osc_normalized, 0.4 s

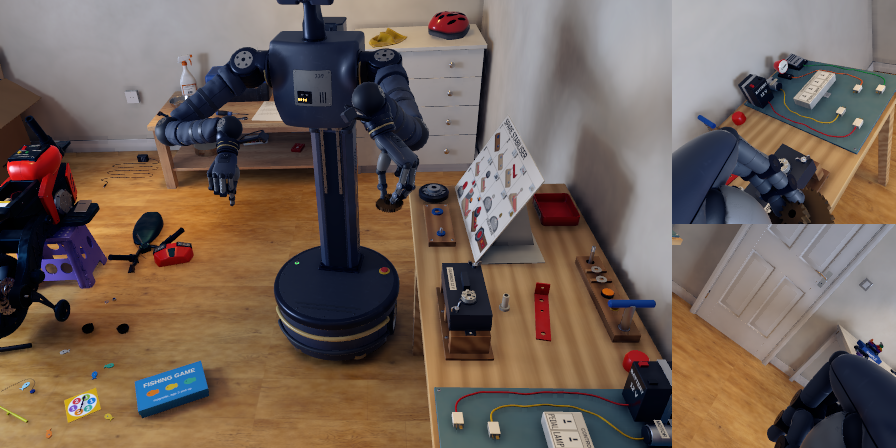R 545 -144 191, 34 6 -94, 93 14 34, 0, tips 21 44 80, 17 47 124, 6 44 74, -10 40 67, -22 39 60. L 714 328 345, 27 -12 -96, -40 -92 0, 12, tips 15 -27 125, 24 -54 126, 6 -54 125, -10 -43 55, -22 -42 50. Base. Camera 1771 460 990, -80 -20 -56, -21 98 -6

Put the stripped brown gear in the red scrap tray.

[0.001, 0.010, 0.002, 0.000, 0.000, 0.000, 1.00, 0.000, 0.000, 0.000, 0.000, 0.000, 0.000, 0.000, 0.000, 0.000, 0.000, 0.000, 0.000, 0.000, 0.000, 0.000, -0.003, 0.006, -0.001, 0.000, 0.000, 0.000, 1.00, 0.000, 0.000, 0.000, 0.000, 0.000, 0.000, 0.000, 0.000, 0.000, 0.000, 0.000, 0.000, 0.000, 0.000, 0.000, 0.003, 0.000, 0.310]
